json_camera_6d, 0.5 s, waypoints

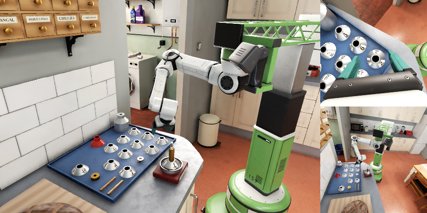R 8 130 1227, -16 56 81, 96 -10 26, 83. Base. Camera 689, 1 -92 -40
{"arm": {"position": [0.008, 0.130, 1.227], "rotation": [-0.225, -0.822, 0.524, 0.961, -0.099, 0.257], "gripper": 0.083}, "base": [0.000, 0.000, 0.000]}

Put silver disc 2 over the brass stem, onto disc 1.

{"arm": {"position": [0.008, 0.180, 1.256], "rotation": [-0.201, -0.824, 0.530, 0.969, -0.088, 0.231], "gripper": 0.083}, "base": [0.000, 0.000, 0.000]}
